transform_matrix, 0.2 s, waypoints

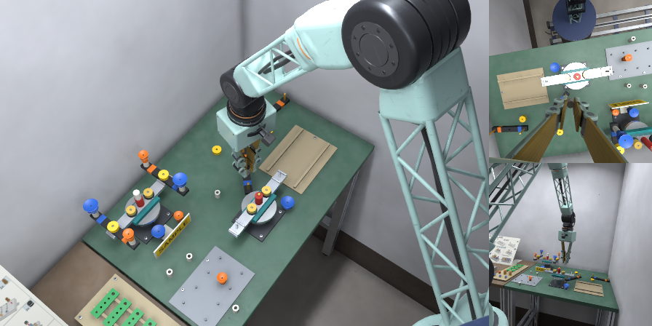R 689 -146 181, 2 -1 -100, 29 96 -1, 16. Base. Camera 240 432 1312, 34 -43 -84, -80 -60 -1
matrix: -0.956 0.292 0.017 0.689 0.292 0.956 -0.011 -0.146 -0.020 -0.005 -1.000 0.181; gripper: 0.016
base: 0.000 0.000 0.000

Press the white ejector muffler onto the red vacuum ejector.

matrix: -0.966 0.260 -0.009 0.645 0.260 0.966 0.001 -0.125 0.009 -0.001 -1.000 0.178; gripper: 0.008
